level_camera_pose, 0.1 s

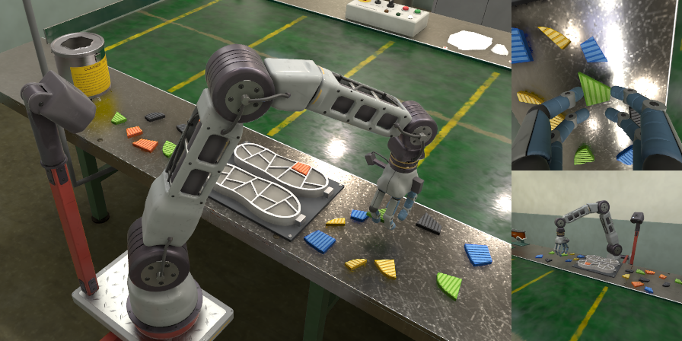R 324 827 876, 0 100 0, 71 0 71, 37, tips 18 -26 146, 18 27 146, -18 20 145, -18 -20 145. Camera 879, 1 62 78, 100 -2 0
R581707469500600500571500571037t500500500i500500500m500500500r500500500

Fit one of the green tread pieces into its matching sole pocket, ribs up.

R568703475500600500549500587022t500504499i500494499
